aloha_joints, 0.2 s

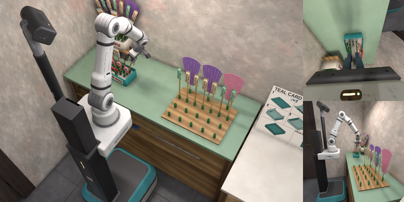R joints -2 19 123 36 41 68, 492 99 257, 4 39 -92, -100 8 0, 12. Torso joints 594. Base. Camera -595 -819 1566, 50 37 -78, 54 -84 -5
[-0.029, 0.331, 2.145, 0.630, 0.718, 1.185, 0.11, 0.594, 0.000, 0.000, 0.000]

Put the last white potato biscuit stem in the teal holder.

[-0.034, 0.343, 2.147, 0.641, 0.706, 1.177, 0.08, 0.594, 0.000, 0.000, 0.000]
